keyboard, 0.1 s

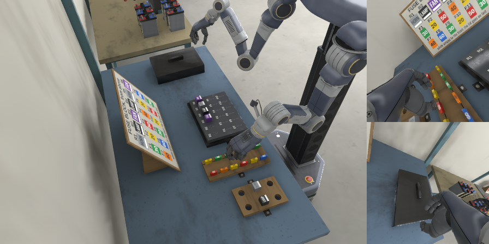R 20 826 1308, 0 100 -1, -96 0 30, 30, tips 15 25 124, 21 69 125, 4 69 125, -12 70 122, -28 72 109. L 142 894 610, -1 100 1, 96 1 29, 35, tips 15 -22 125, 24 -72 126, 7 -72 126, -10 -40 66, -22 -39 60. Base. Camera 993, -6 75 66, 100 8 0

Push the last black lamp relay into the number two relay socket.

L> d10 f1 s22 x1
